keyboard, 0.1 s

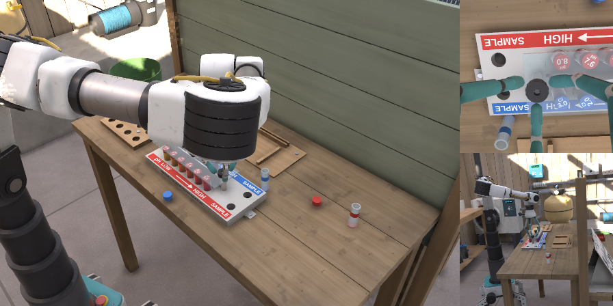R -43 725 798, 0 100 0, -17 0 98, 35, tips 0 -24 199, 21 12 199, -21 12 199. Base. Camera 814, -2 64 77, 100 4 0

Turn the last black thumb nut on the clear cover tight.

> q12 thumb 0 -2 0
